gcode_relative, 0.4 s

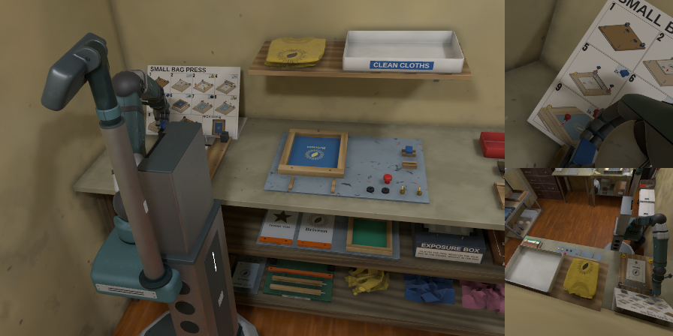R 252 -628 84, 20 0 -98, 0 -100 1, 30, tips 15 24 124, 21 69 125, 5 70 126. Base. Camera -569 923 1004, 22 -79 -57, -97 -22 -7

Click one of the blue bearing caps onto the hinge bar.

G91 G1 X0.0 Y-0.1 Z-9.5 A0.0 B0.1 C-0.6 S15.7
